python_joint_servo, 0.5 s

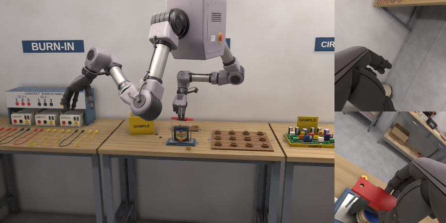R joints -26 30 121 64 -90 -90, 213 -280 148, 1 0 -100, -26 97 0, 29, tips 15 25 124, 22 69 125, 5 69 125, -12 43 55, -28 40 51. L joints -10 34 139 14 -100 15, 361 396 352, -16 28 -95, -99 -2 16, 96, tips 15 12 123, 26 -105 124, 5 -106 125, -16 -106 122, -40 -102 103. Torso joints 718. Base. Camera -600 1405 686, 46 -85 -26, -88 -47 -2
right.servo_j([-0.456, 0.530, 2.106, 1.118, -1.574, -1.566])
right.gripper.move(0.029)
right.move_thumb(0.015, 0.025, 0.124)
right.move_index(0.022, 0.069, 0.125)
right.move_middle(0.005, 0.069, 0.125)
right.move_ring(-0.012, 0.043, 0.055)
right.move_little(-0.028, 0.040, 0.051)
left.servo_j([-0.170, 0.601, 2.426, 0.242, -1.753, 0.255])
left.gripper.move(0.096)
left.move_thumb(0.015, 0.012, 0.123)
left.move_index(0.026, -0.105, 0.124)
left.move_middle(0.005, -0.106, 0.125)
left.move_ring(-0.016, -0.106, 0.122)
left.move_little(-0.040, -0.102, 0.103)
torso.move(0.718)
base.move(0.000, 0.000, 0.000)

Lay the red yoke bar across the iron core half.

right.servo_j([-0.383, 0.394, 2.024, 1.009, -1.708, -1.686])
right.gripper.move(0.014)
right.move_thumb(0.018, 0.055, 0.113)
right.move_index(0.021, 0.053, 0.121)
right.move_middle(0.005, 0.054, 0.120)
right.move_ring(-0.012, 0.043, 0.056)
right.move_little(-0.027, 0.040, 0.051)
left.servo_j([-0.169, 0.602, 2.426, 0.244, -1.752, 0.256])
